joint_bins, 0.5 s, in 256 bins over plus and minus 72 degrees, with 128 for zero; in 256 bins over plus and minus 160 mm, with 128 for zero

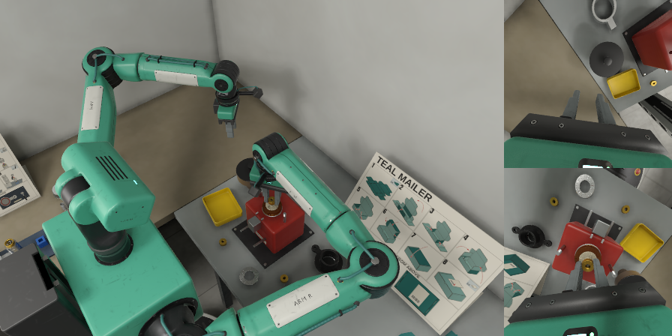R joints 97 16 -84 105 -82 96 -126, 488 25 178, 0 0 -100, -57 82 0, 21. L joints 123 55 -112 108 109 -89 5, 538 297 221, 0 0 -100, -70 -71 0, 32. Torso joints 590. Base. Camera 62 -536 1142, 36 55 -76, 80 -59 -5

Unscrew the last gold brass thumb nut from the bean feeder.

126 128 131 128 126 130 74 77 128 128 128 128 128 128 128 74 128 128 128 128
